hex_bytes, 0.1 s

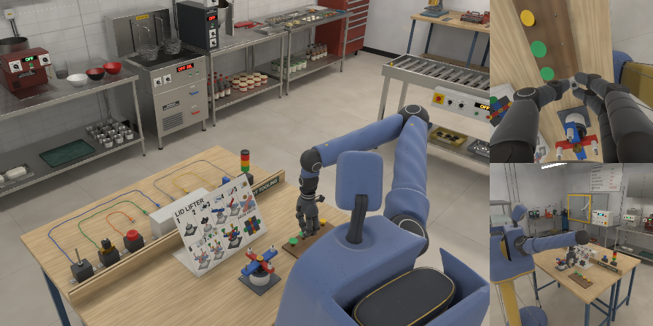R 252 1220 1389, 2 100 -2, 43 -2 -90, 5, tips 0 -13 176, 15 15 178, -15 13 178. Base. Camera 1372, 0 53 85, 100 1 0

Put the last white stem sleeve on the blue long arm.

6BA85B7BC8077F47E4FFF800800800800800800800800800800800800
